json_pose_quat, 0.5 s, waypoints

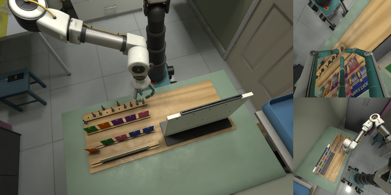R 450 -142 93, 0 0 -100, 95 31 0, 24, tips 0 -18 200, 16 9 199, -16 9 200. Base. Camera 851 -148 889, -44 3 -90, 13 99 -4
{"arm": {"position": [0.450, -0.142, 0.093], "rotation": [0.002, -0.586, -0.810, 0.001], "gripper": 0.024, "thumb": [0.000, -0.018, 0.200], "index": [0.016, 0.009, 0.199], "middle": [-0.016, 0.009, 0.200]}, "base": [0.000, 0.000, 0.000]}

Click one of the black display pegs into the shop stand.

{"arm": {"position": [0.450, -0.143, 0.086], "rotation": [0.002, -0.586, -0.810, -0.001], "index": [0.016, 0.010, 0.200], "middle": [-0.016, 0.010, 0.200]}}
